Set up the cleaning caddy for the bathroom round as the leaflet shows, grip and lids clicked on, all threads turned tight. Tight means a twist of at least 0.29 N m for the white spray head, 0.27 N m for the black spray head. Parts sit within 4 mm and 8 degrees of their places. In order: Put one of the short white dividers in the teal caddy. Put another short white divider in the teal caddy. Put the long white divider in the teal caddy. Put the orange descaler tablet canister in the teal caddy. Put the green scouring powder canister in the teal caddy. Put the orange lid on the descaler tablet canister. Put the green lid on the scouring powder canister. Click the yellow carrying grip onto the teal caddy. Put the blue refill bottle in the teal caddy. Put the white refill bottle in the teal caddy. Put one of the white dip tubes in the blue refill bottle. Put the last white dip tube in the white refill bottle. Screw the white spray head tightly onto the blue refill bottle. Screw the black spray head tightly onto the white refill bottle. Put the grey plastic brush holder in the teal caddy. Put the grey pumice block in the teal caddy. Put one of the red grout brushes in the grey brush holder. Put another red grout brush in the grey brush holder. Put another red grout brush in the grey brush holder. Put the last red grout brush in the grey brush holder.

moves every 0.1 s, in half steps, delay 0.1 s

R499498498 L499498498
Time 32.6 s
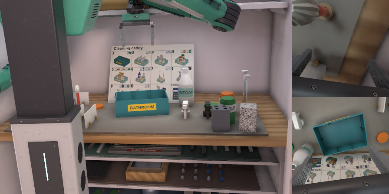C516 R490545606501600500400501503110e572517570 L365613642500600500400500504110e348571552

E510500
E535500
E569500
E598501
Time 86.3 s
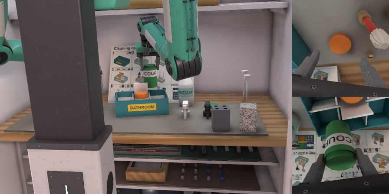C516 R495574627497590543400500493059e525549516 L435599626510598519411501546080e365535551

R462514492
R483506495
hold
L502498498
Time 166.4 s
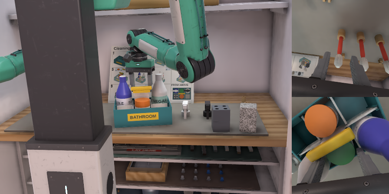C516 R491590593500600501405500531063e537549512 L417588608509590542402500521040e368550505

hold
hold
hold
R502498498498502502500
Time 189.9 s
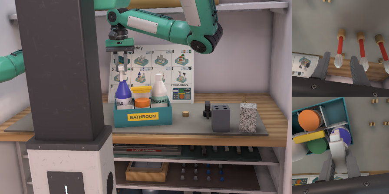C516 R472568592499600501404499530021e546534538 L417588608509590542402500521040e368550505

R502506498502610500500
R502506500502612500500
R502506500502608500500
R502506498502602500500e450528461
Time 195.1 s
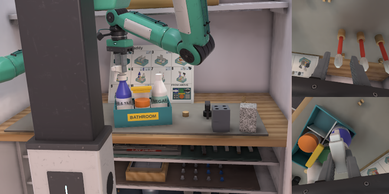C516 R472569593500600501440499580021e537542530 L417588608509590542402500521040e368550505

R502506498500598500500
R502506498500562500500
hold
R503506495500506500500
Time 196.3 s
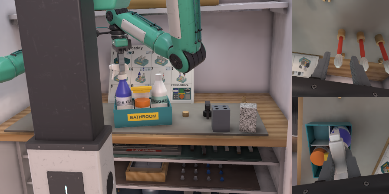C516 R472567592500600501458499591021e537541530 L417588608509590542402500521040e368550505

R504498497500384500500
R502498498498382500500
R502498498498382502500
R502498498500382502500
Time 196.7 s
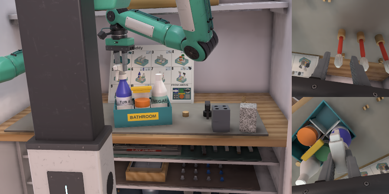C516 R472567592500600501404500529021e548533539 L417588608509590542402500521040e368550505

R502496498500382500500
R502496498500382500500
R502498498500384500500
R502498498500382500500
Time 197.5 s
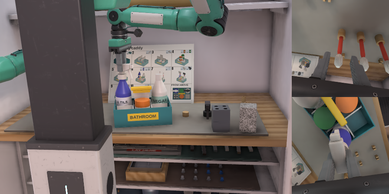C516 R472567593499600501483501401021e559515554 L417588608509590542402500521040e368550505

R500496498500382500500
R500498498500382500500
R500498498500382500500
R502498498500386502500
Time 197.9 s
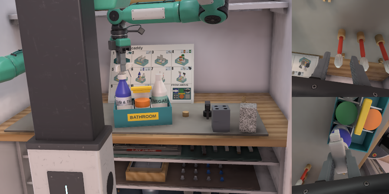C516 R472567593500600500563501423021e560505560 L417588608509590542402500521040e368550505

R502496498500392500500
R502500498500406500500
R500510498500440500500
R500520498500484500500
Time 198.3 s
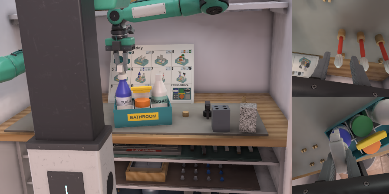C516 R473568593500600500599500484021e561499563 L417588608509590542402500521040e368550505

R500522498500534500500
R502526498500574500500
R502528498500600502500
R502528498500612502500
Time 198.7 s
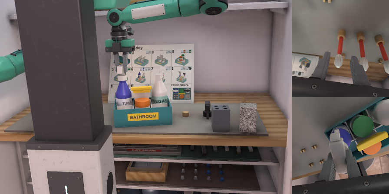C516 R473569593500600501585500447021e560504561 L417588608509590542402500521040e368550505

R502528500500618502500
R502528498500618502500e495550466
R502528498500620502500e493548467
R500528498500620502500
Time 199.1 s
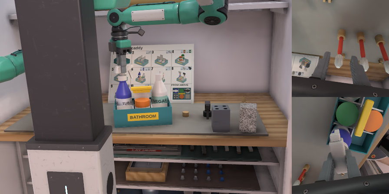C516 R473569593500600500529500404021e559512556 L417588608509590542402500521040e368550505

R500528498500620502500
R500528498502618502500
R500528498502618502500
R500528500502618502500
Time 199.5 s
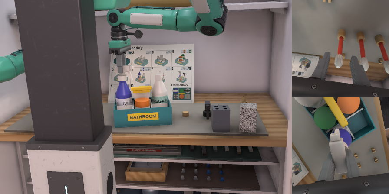C516 R472569592500600501449501414021e555521549 L417588608509590542402500521040e368550505

R502528500502620502500
R502528500502620502500
R502528500502620502500e472550450
R500528500502620502500e468548450
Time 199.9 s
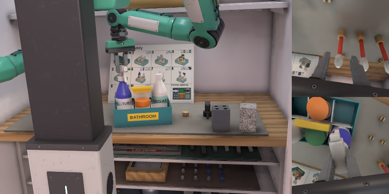C516 R472569592500600500402500480021e549531541 L417588608509590542402500521040e368550505

R502526500502618502500e464548447
R502526500502618500500e459548444
R502526500502620500500e455546444
R502526498502618500500e451542445
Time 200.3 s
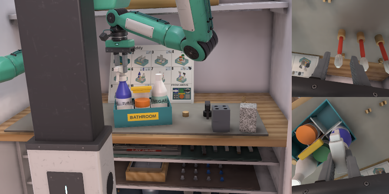C516 R472569592500600500419500559021e540539533 L417588608509590542402500521040e368550505

R504526497502606500500e453538446
R504526499502592500500e457530454
R506526499502572498500
R506526497500552500500
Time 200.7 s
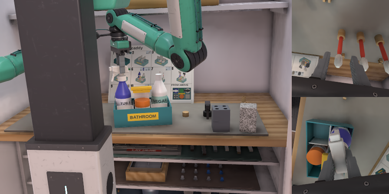C516 R471569593500600501475499597021e531544525 L417588608509590542402500521040e368550506

R506526497500532500500
hold
hold
hold
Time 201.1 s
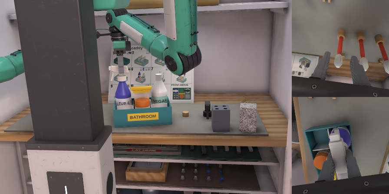C516 R471569593500600501490499600021e529545524 L417588608509590542402500521040e368550506

R506512497500506500523
R506496497
R506468497
R506442497500500500500e524478535
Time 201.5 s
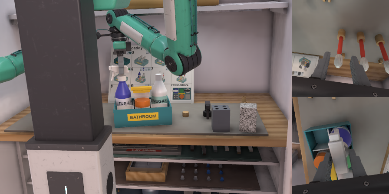C516 R472569593500600501492499600044e528546524 L417588609509590542402500521040e368550505

R526468498500488500500e558474536
R555516502500472500500
R577558502500460500500
R589570503500454500500
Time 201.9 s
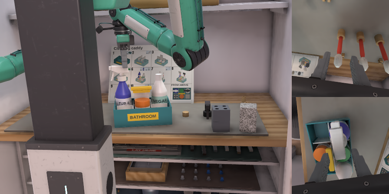C516 R479566593500600501479499598044e542542527 L417588608509590542402500521040e368550505

R605544496500450500500
R616502488500446500500e614466479
R619466482500448500500e616456480
R616450480500452500500e608452479
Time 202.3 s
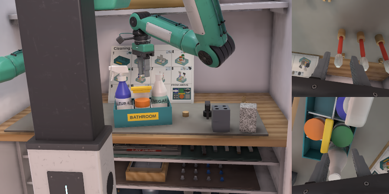C516 R501572593500600501445499584044e565536522 L417588608509590542402500521040e368550505

R615456483500454500500e601448472
R619474486498454500500
R620508490498454500500
R614540491500454500500
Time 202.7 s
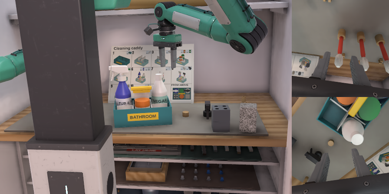C516 R529566590499600501418499558044e585525515 L417588608509590542402500521040e368550505

R605566488500454500500
R595576488500456500500
R583578487500460500500
R571570487500464500500
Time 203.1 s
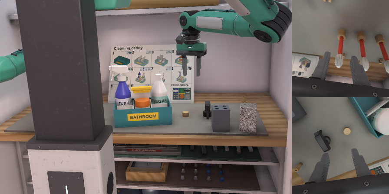C516 R548580588499600501405499533044e595518505 L417588608509590542402500521040e368550505

R555554490500472500500
R539540492502480500500
R521522495502490498500
R506506497500496498500
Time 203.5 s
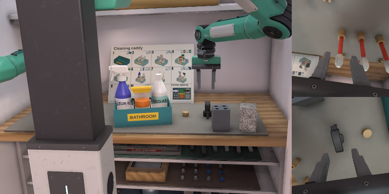C516 R559591587499600502401499515044e598517502 L418588608509590542402500521040e368550505

hold
hold
hold
hold
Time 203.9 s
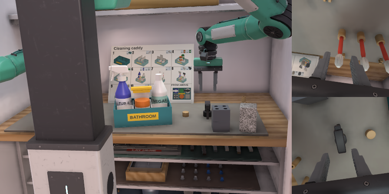C516 R559591587499600501401499514044e597517502 L417588608509590542402500521040e368550505

hold
R498498498
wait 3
R498528498
R496558499
R496574499
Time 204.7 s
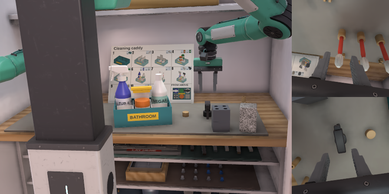C516 R559595587499600501401499514044e595519503 L417588608509590542402500521040e368550505

R498568498
R499556496
R497538496
R500518500502500500500
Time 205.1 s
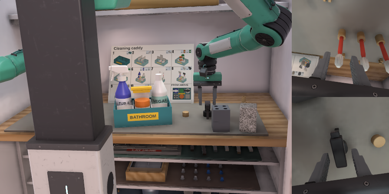C516 R558608587499600501401499514044e591523503 L417588608509590542402500521040e368550505

hold
hold
hold
R498498498500500500460
R498498498500500500460
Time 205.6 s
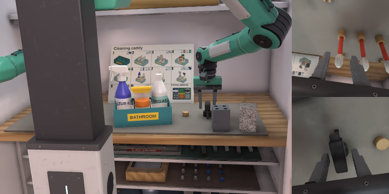C516 R558610587499600502401499514044e591524503 L417588608509590542402500521040e368550505

R498498498500500500462
hold
hold
hold
R500480498
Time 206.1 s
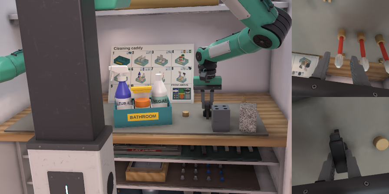C516 R558610587499600501401499514021e591524503 L417588608509590542402500521040e368550505

R500450498
R496420499500496500500e529468502
R491402497498486500500
R477406497496464499500
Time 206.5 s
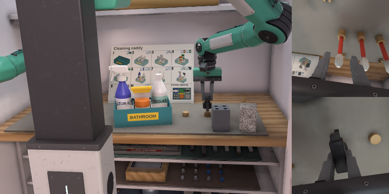C516 R558596587499600501400499510021e596518503 L417588608509590542402500521040e368550505

R461432498493434495500
R449452500491414493500
R445460500491408491500
R446458502492406489500
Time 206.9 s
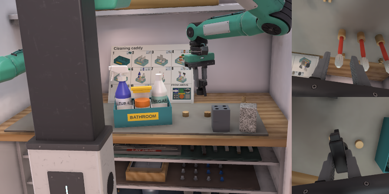C516 R549584587505600498410503456021e597514511 L417588608509590542402500521040e368550505

R447460500494408489500
R446460502497406490500
R448460502498406490500
R448460504500408488500
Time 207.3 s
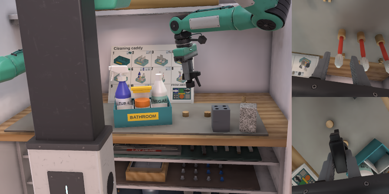C516 R538576588514599502459508409021e595511520 L417588608509590542402500521040e368550505

R446462506502410488500
R444460506504408489500
R444460506507408491500
R444460506507410493500
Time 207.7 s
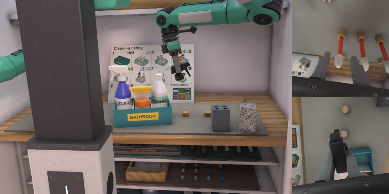C516 R525567589516597518532512406021e594507527 L417588608509590542402500521040e368550505

R444462506507412495500
R444464504510412497500e508466525
R446466504510416497500
R454472503508428499500
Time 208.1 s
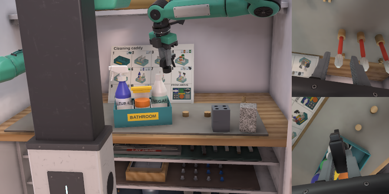C516 R515561591506595531577515438021e595501532 L417588608509590542402500521040e368550505

R464484501506446499500
R476492500504464499500
hold
R498498498502496502500
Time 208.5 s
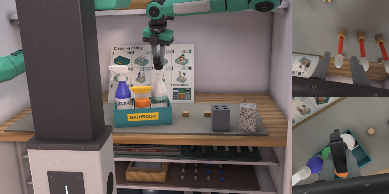C516 R510558591498594534591516462021e596498534 L417588608509590542402500521040e368550505

hold
R499498496500500500500
R500506498
R500524498
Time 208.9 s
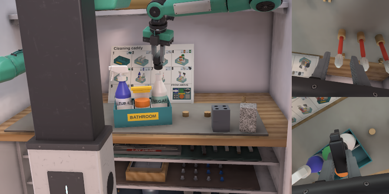C516 R510560591497594534591516462021e596498533 L417588608509590542402500521040e368550505

R500534498
R499530496
R500518498
R500508500
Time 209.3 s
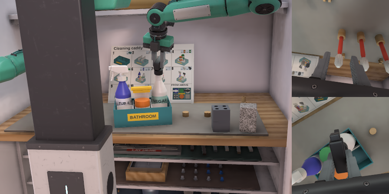C516 R510565591498594534591516462021e595501532 L417588608509590542402500521040e368550505

R499500504
R499498506
R498498510492500499500
R498498510478500499500
